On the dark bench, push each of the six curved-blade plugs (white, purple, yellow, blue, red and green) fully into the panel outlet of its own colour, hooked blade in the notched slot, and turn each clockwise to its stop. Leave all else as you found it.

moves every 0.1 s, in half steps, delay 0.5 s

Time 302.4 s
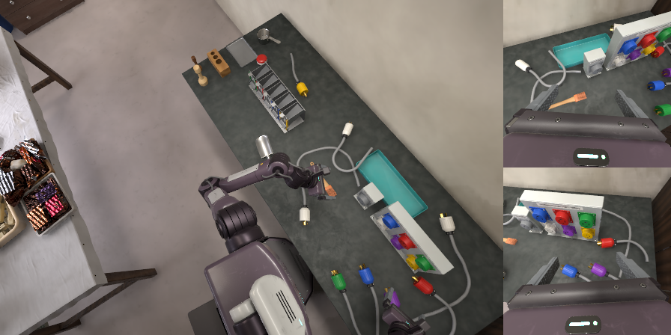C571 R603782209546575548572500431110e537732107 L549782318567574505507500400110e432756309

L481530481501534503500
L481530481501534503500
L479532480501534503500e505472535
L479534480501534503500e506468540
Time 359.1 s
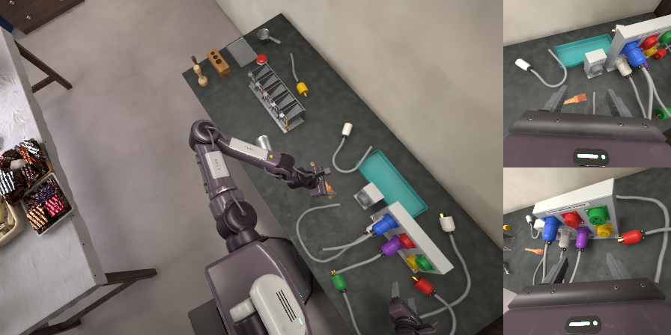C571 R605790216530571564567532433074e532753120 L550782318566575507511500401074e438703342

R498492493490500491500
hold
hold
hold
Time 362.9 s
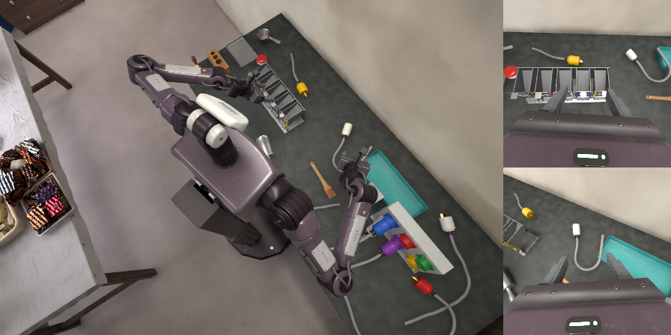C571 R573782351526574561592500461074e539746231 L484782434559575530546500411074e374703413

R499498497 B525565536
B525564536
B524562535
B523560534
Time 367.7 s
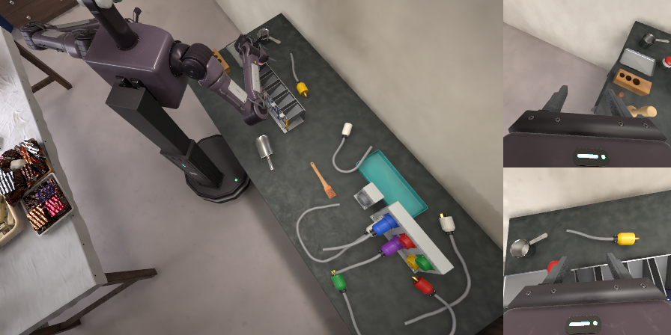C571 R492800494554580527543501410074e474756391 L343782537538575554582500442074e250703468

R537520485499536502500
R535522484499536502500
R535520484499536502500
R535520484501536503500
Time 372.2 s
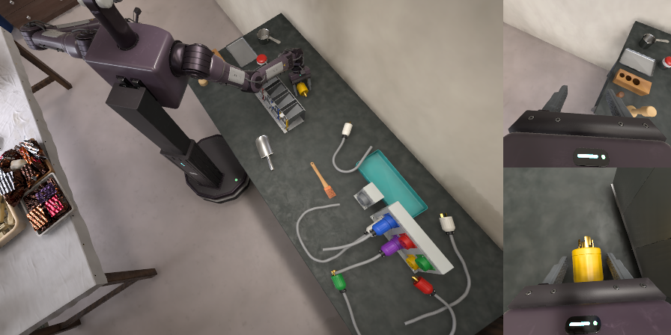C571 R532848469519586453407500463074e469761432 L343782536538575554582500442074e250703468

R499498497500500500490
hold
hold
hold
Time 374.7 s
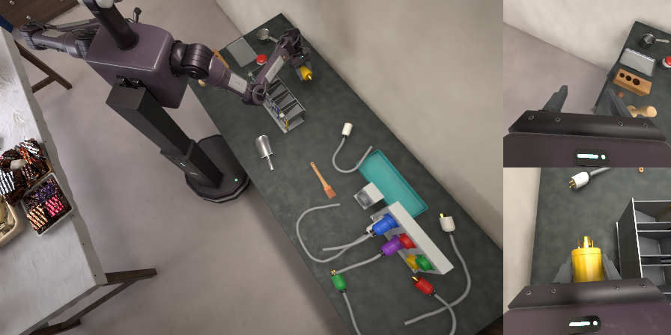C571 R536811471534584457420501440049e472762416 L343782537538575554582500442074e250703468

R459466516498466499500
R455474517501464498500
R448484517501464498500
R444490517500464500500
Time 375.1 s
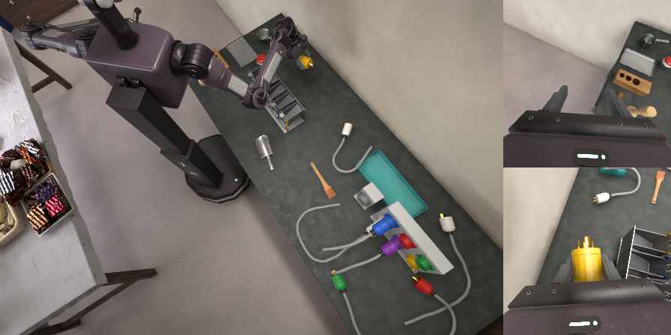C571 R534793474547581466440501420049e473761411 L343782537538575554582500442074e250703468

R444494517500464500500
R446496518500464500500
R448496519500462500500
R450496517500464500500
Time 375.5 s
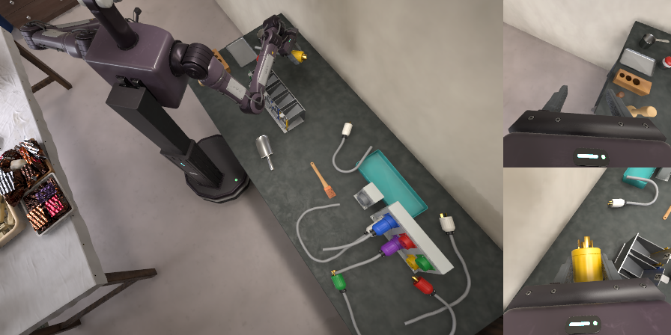C571 R525787478556580479464500407049e470763406 L343782537538575554582500442074e250703468

R453496516501464498500
R455496517503464499500
R457496515502464501500
R459496516502464501500
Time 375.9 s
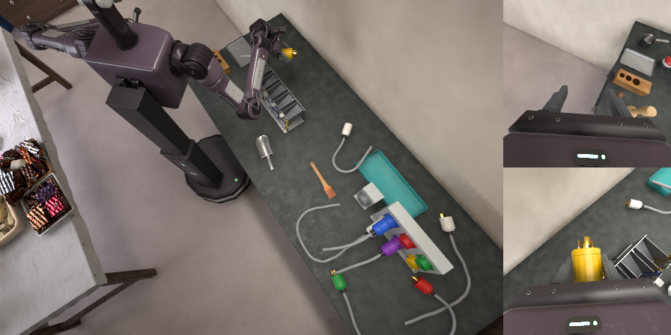C571 R513786482560580495492500400049e467764399 L343782537538575554582500442074e250703468

R459496516500462500500
R459496516501462498500
R461494517503464499500
R461494515502464501500
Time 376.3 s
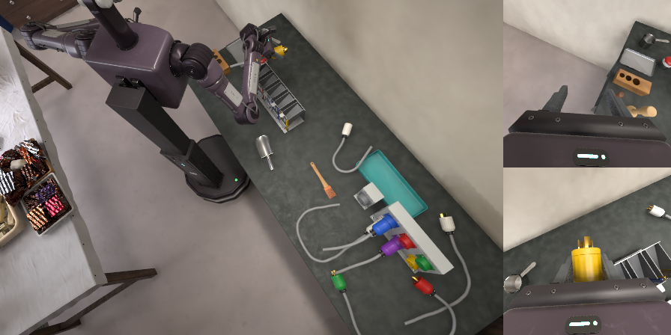C571 R502785487560579513520501402049e465763393 L343782537538575554582500442074e250703468

R461496515502464501500
R461496515503464499500
R462496513501464498500
R464496513501464498500e462520506
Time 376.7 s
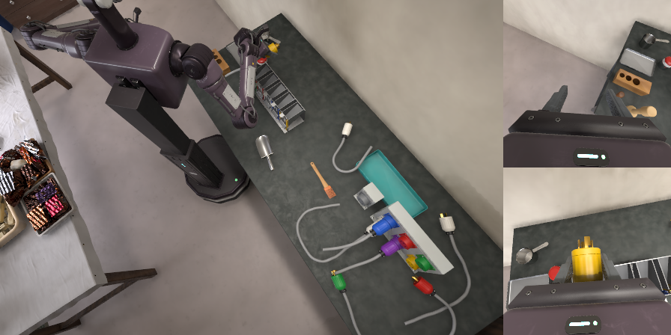C571 R493784491555578530547501412049e462762388 L342782537538575554582500442074e250703468

R463496515502464501500e456522513
R464496513502464501500e449524519
R462496513502464501500e451524526
R460498512501462498500e462522532
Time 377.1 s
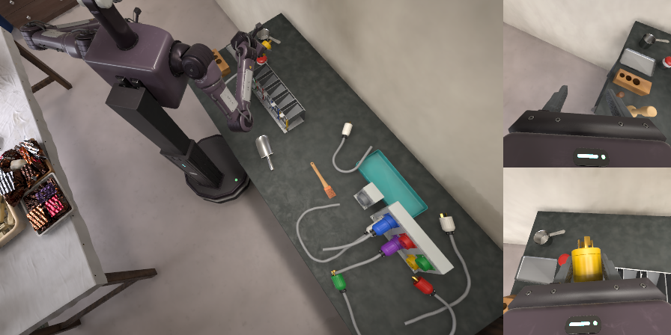C571 R485784495545577545570501428049e458763385 L342782537538575554582500442074e250703468

R462498513501462498500e481518534
R463498511500464500500e500512532
R463496511502464501500e524502523
R465496512502464501500e555488505
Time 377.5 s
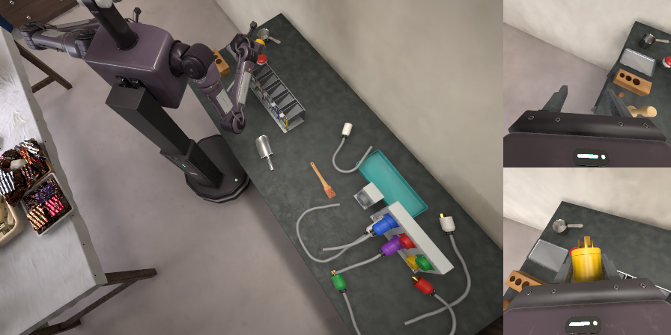C571 R477783498531576557587502450049e449767386 L343782537538575554582500442074e250703468

R465498510500466500500e571480500
R468498506501468498500e568476499
R473498504500474500500e552480500
R480496502500482500500e535484503
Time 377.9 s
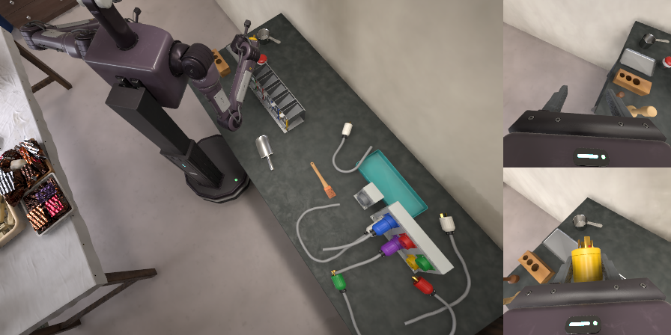C571 R468782502515575564597501477049e445770392 L342782537538575554582500442074e250703468

R489496501500490500500e520492504
Re509498503
hold
hold
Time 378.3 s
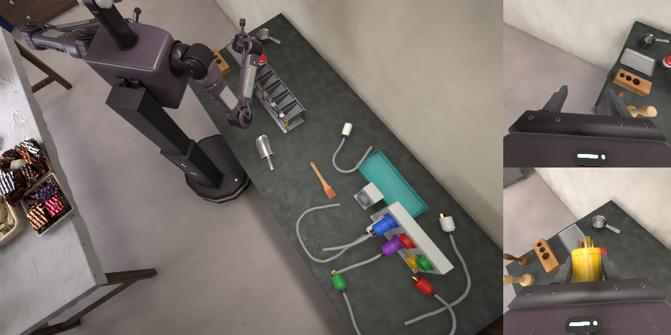C571 R461782505499575567600500502049e457766392 L343782537538575554582500442074e250703468

hold
hold
R501500496
hold
R501498498
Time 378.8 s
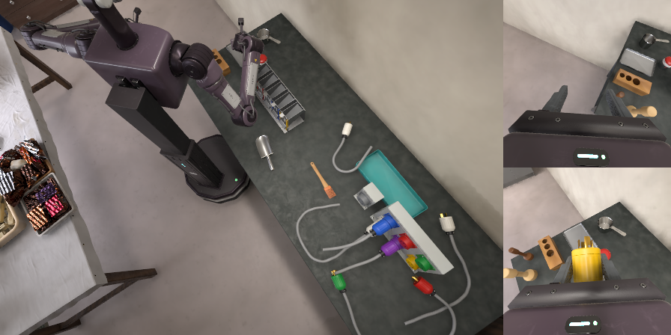C571 R459782505494575566600500508049e462764392 L343782537538575554582500442074e250703468

hold
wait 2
B499498499
B496494498
B493489497
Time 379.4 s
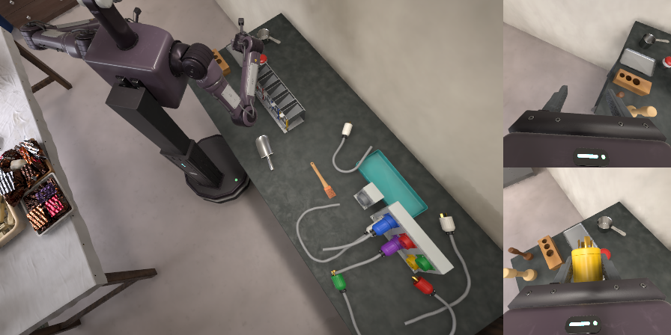C571 R459782505494575566600500508049e462764392 L342782537538575554582500442074e250703468

B490484496
B488480494
B485476493
B482472492
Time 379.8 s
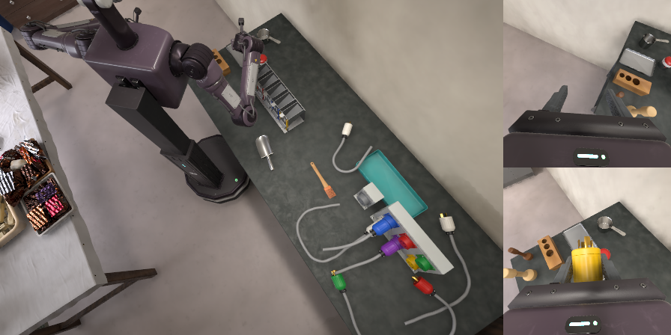C571 R459782505495575566600500508049e462764392 L343782536538575554582500442074e251703468

B480468490
B478464489
B476461488
B473457487
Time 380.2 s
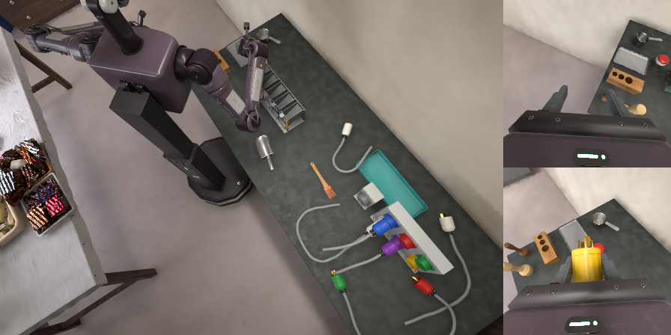C571 R466782498495575566600500507049e467764385 L349782531539575554581500441074e257703464

B471454486
B469451486
B468449485
B466447484
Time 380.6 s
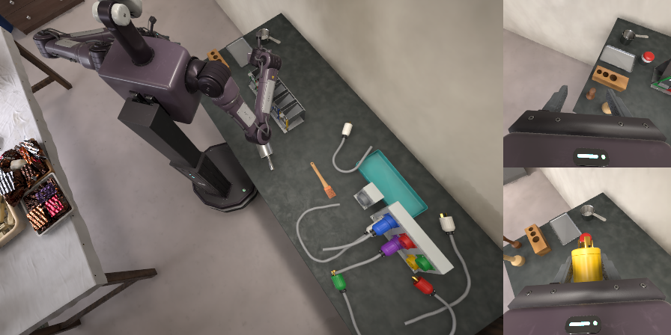C571 R481782481498575567600500503049e477764370 L366782518541575552579500438074e269703455

B465445483
B463442483
B462441482
B462440482
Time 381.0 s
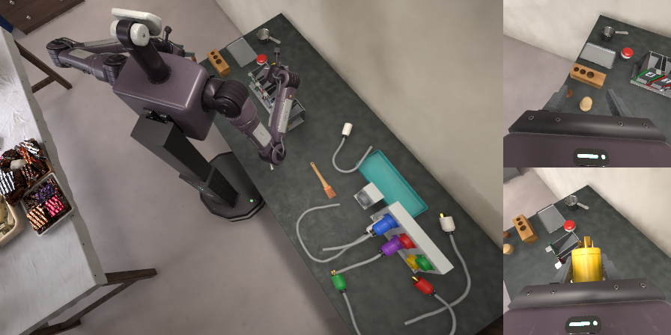C571 R501782458501575567600500499049e491764348 L388782500543575551576500435074e287703442

B462439482
B461438482
B461439481
B461439481
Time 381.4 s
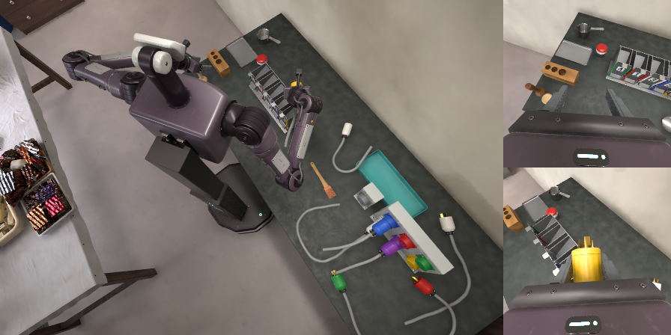C571 R523782429504575566600500494049e507764320 L412782477546575548573500431074e308703424

B461439482
B461439482
B462441482
B463442483
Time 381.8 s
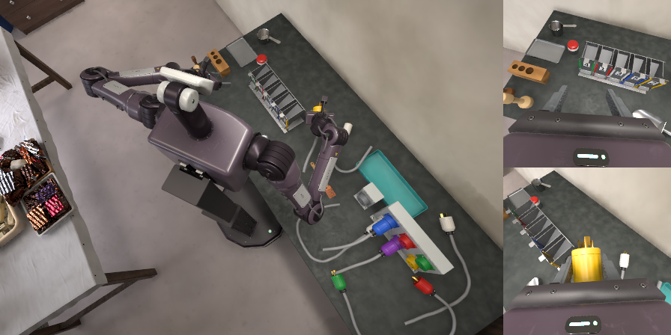C571 R545782396508575566599500488049e523764289 L437782450548575546569500427074e330703404

B465444483
B466446484
B467448484
B469450485
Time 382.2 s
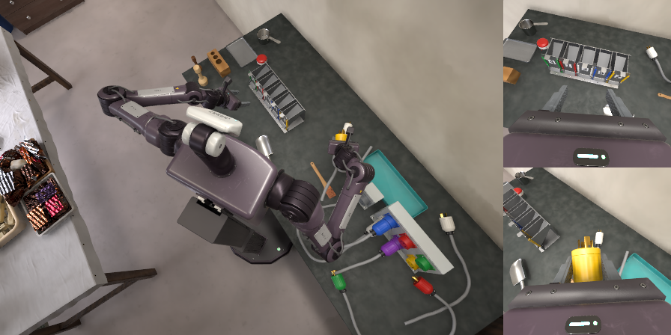C571 R565782362511575566598500483049e537764256 L461782422551575543564500423074e352703382

B471453486
B472456487
B474460488
B477463489
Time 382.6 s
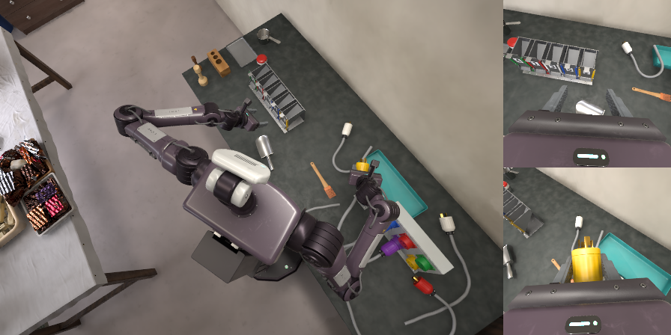C571 R582782330515575565597500478049e549764226 L481782396553575540560500420074e370703361

B480467490
B482471491
B484475493
B487479494
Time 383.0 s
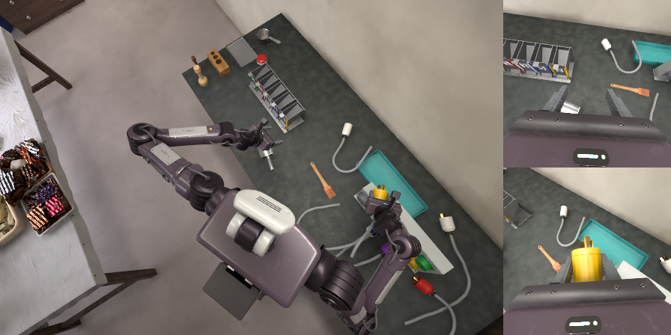C571 R593782306517575564597500474049e557764200 L494782375554575538557500418074e384703343

R496498499 B489483495
B492487496
B495492498
hold
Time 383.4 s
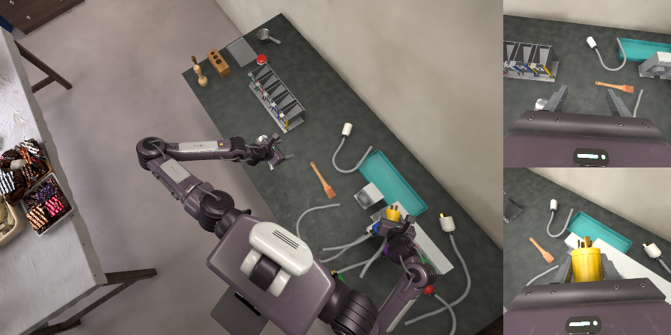C571 R602782286519575564596500471049e563764181 L505782359556575537555500416074e394703330

hold
hold
hold
hold
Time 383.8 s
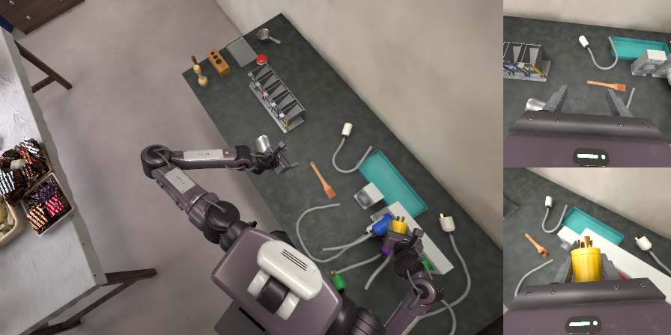C571 R606782275520574564595500469049e565764171 L511782349556575536553500415074e399703322

hold
hold
hold
hold
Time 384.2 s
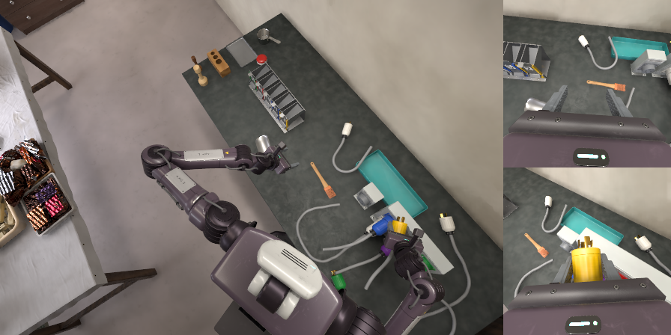C571 R606782276520575563595500469049e565764170 L511782349556575535553500415074e399703322

R500502494498504499500
R501506484495510496500
R505514472494516494500
R507524460492520493500
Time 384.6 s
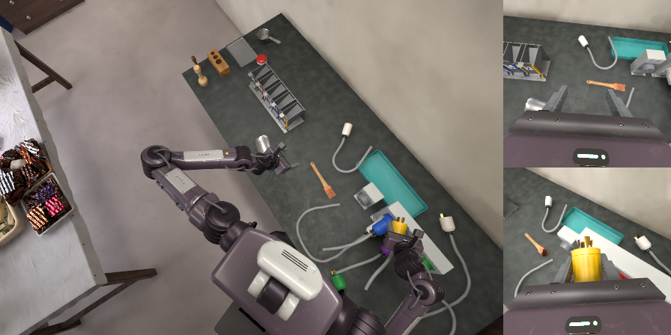C571 R606782275520575563595500469049e565764170 L511782349556575535553500415074e399703321

R508534444490526492500
R510544432488528492500
R510548423486530491500
R512550420484530492500
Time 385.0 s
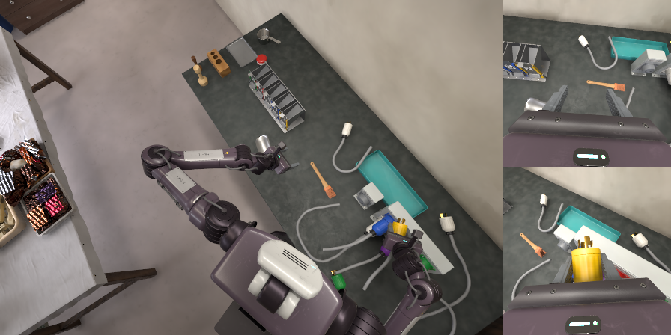C571 R607783274524575561594498466049e564764169 L511782349556575535553500415074e399703321

R513552416484530492500
R512554413485530493500
R511554415483530494500
R510552419483530494500
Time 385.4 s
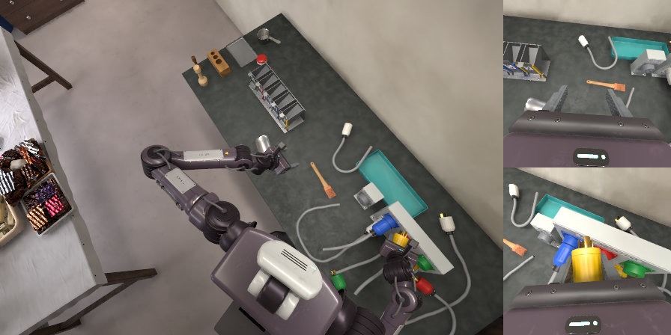C571 R609792261540578548584489447049e551761159 L510782349556575535553500415074e399703321

R510556425482530496500
R510566436484528497500
R513574460488520498500
R514580483492512499500
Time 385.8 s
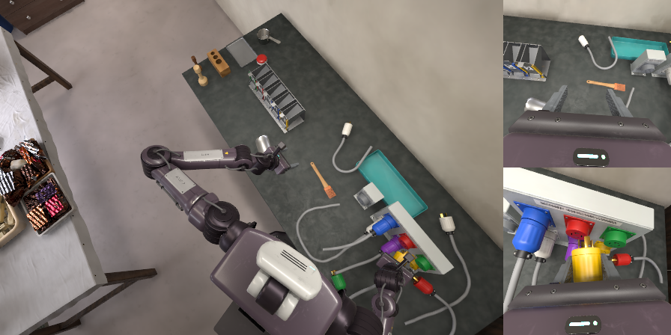C571 R611804243552581528570478432049e554746143 L511782349556575535553500415074e399703322

R511576499
R511564506500502500500
R514548509500502500500
R521530513
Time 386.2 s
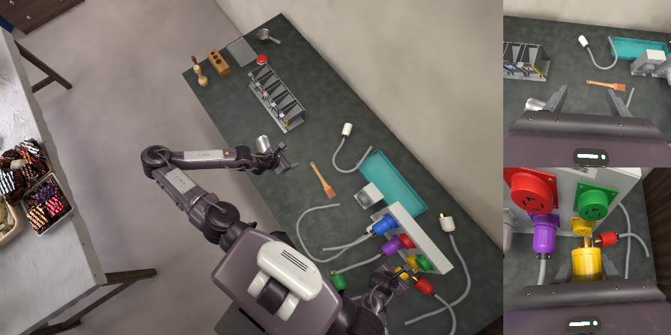C571 R613818228558581506553468422049e568739143 L511782349556575535553500415074e399703322

R521516513499500502500
R518504510
R509498505
hold
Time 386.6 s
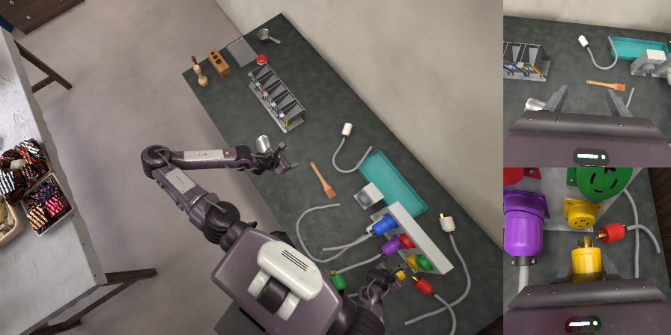C571 R617834228559581501550466420049e568748150 L511782349556575535553500415074e399703322

hold
R508496502
R515494507
R513494506
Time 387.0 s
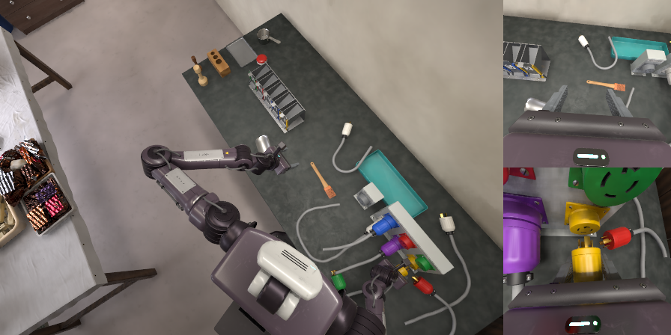C571 R621837231558581501550465420049e567753154 L511782349556575535553500415074e399703322

R505498504
R503500503
R504498501
R506496502
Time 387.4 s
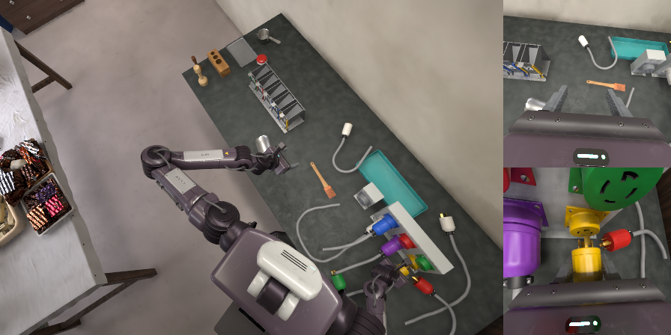C571 R622837231558581501550466420049e567753154 L511782349556575535553500415074e399703322

R505498504
hold
hold
hold
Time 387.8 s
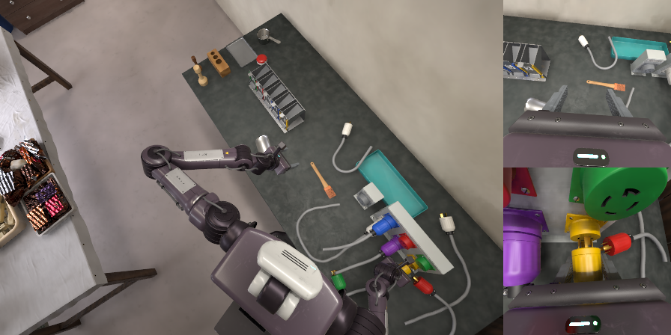C571 R624837233558581501550465420049e567754156 L511782349556575535553500415074e399703322

hold
hold
hold
R496496499
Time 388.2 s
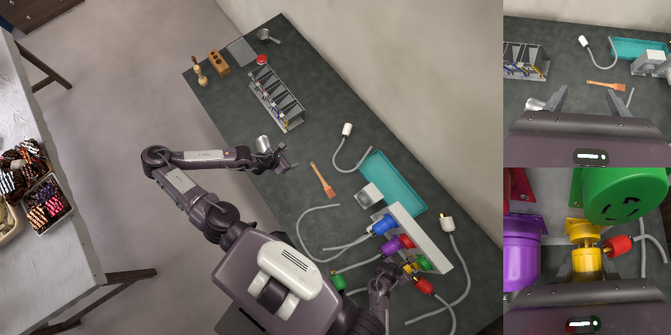C571 R625836233558581501549466420049e566755156 L511782349556575535553500415074e399703322

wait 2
R504496506
R513496511
R517494512503500499500
R517492512e510502508
R518490514503498497500e514502509
R526488517504498495500e509504511
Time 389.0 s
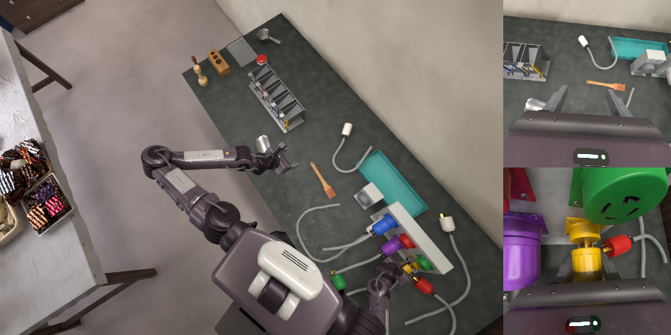C571 R625836233558582501550466420049e566755156 L511782349556575535553500415074e399703321

R529486520
R531486521
R526486517
R520486515
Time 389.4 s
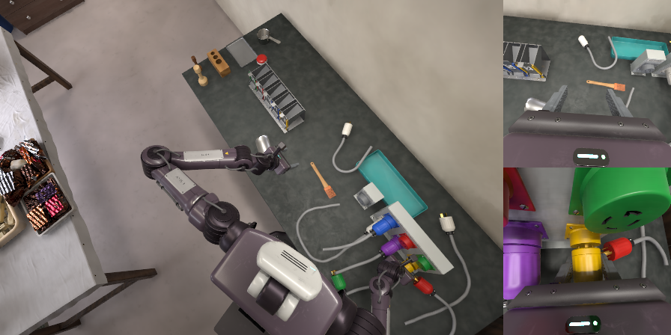C571 R627836234557582500549466420049e567756158 L510782349556575535553500415074e399703322

R512490508
R503496505504500499500
R498496506513500506500
R498498508522500511500
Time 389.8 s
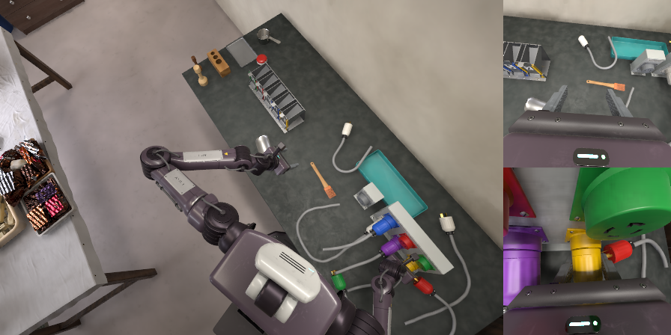C571 R629837235557582500550465420049e567757159 L510782349556575536553500415074e400703322

R499498508527500515500
R499498508530500516500
R499498508529500516500
R499498508529500516500
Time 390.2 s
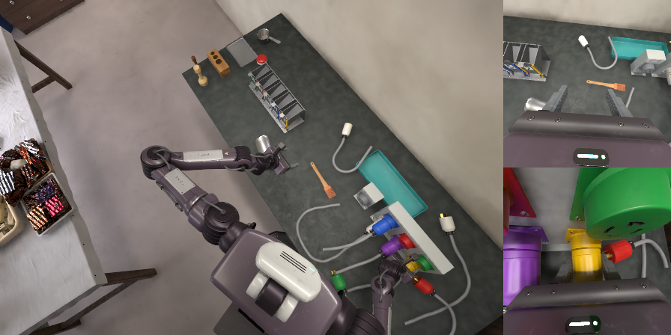C571 R629837235558582501550465420049e567756159 L511782349556575536553500415074e400703322

R499498508529500516500
R498498506529500516500
R495496503520500511500
R494498500
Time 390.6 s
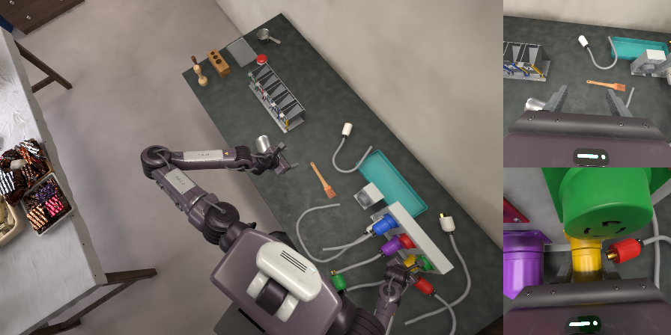C571 R628837236549586514552484416049e555759157 L510782349556575536553500415074e400703322

R492498499
hold
hold
hold
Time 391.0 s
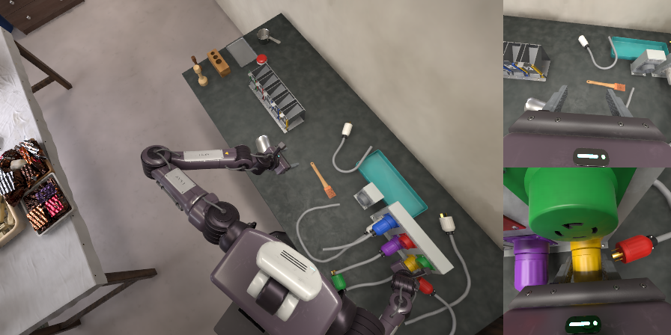C571 R628837237541587529553503415049e547761159 L511782349556575535553500415074e400703322

R494500500507500504525
hold
hold
hold
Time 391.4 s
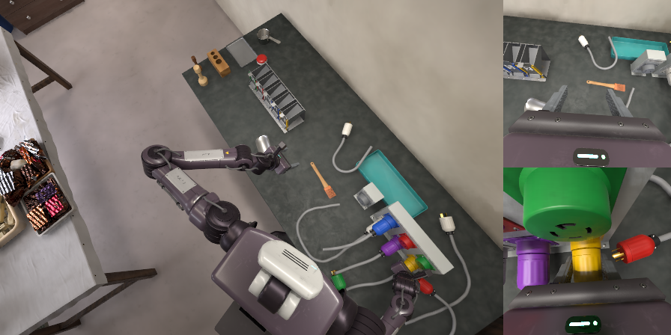C571 R628836237540587530553505415049e546761159 L511782349556575535553500415074e399703321

R497500497
hold
hold
R501500498500500500500
hold
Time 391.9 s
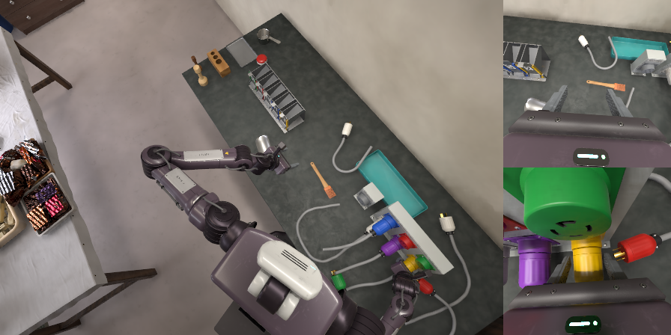C571 R627836237539586531553507415063e546761159 L511782349556575535553500415074e399703321

hold
hold
hold
hold
hold
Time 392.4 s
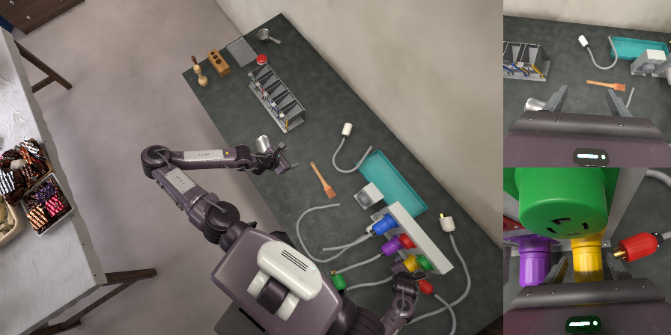C571 R627837237539586533552509415074e546761159 L511782349556575535553500415074e399703322

hold
R496488494
R489474488500498500500
R482460484500496500500
R477450480500494500500e488478471
R476442475500486500500
R479440474498478499500
R490458478498472499500
